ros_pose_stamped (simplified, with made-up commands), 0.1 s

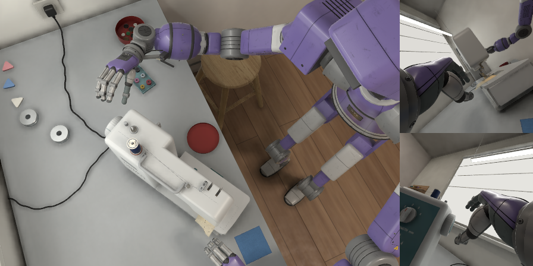R 553 -443 262, 74 53 -41, 42 12 90, 81, tips 15 -1 125, 21 94 125, 4 95 125, -13 95 122. L 569 46 106, 7 -79 -61, -6 61 -79, 28, tips 15 -25 125, 21 -68 125, 4 -69 125, -12 -69 122. Camera 619 39 1144, -20 -27 -94, -79 61 -1
right_pose: {position: {x: 0.5531, y: -0.4431, z: 0.2619}, orientation: {x: 0.437, y: 0.718, z: 0.500, w: 0.211}}
right_gripper: {position: 0.0808}
right_thumb: {thumb_x: 0.0148, thumb_y: -0.0013, thumb_z: 0.1247}
right_index: {index_x: 0.0209, index_y: 0.0941, index_z: 0.1252}
right_middle: {middle_x: 0.0037, middle_y: 0.0949, middle_z: 0.1250}
right_ring: {ring_x: -0.0125, ring_y: 0.0948, ring_z: 0.1218}
left_pose: {position: {x: 0.5693, y: 0.0457, z: 0.1065}, orientation: {x: -0.040, y: 0.897, z: -0.440, w: 0.019}}
left_gripper: {position: 0.0281}
left_thumb: {thumb_x: 0.0149, thumb_y: -0.0253, thumb_z: 0.1245}
left_index: {index_x: 0.0209, index_y: -0.0684, index_z: 0.1254}
left_middle: {middle_x: 0.0041, middle_y: -0.0686, middle_z: 0.1252}
left_ring: {ring_x: -0.0124, ring_y: -0.0692, ring_z: 0.1216}

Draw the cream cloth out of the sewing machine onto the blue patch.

right_pose: {position: {x: 0.5533, y: -0.4432, z: 0.2616}, orientation: {x: 0.437, y: 0.717, z: 0.500, w: 0.211}}
right_gripper: {position: 0.0810}
right_thumb: {thumb_x: 0.0146, thumb_y: -0.0012, thumb_z: 0.1247}
right_index: {index_x: 0.0209, index_y: 0.0942, index_z: 0.1251}
right_middle: {middle_x: 0.0042, middle_y: 0.0954, middle_z: 0.1250}
right_ring: {ring_x: -0.0125, ring_y: 0.0944, ring_z: 0.1217}
left_pose: {position: {x: 0.5688, y: 0.0254, z: 0.0890}, orientation: {x: -0.032, y: 0.889, z: -0.457, w: 0.016}}
left_gripper: {position: 0.0279}
left_thumb: {thumb_x: 0.0145, thumb_y: -0.0256, thumb_z: 0.1241}
left_index: {index_x: 0.0209, index_y: -0.0676, index_z: 0.1256}
left_ring: {ring_x: -0.0124, ring_y: -0.0699, ring_z: 0.1217}
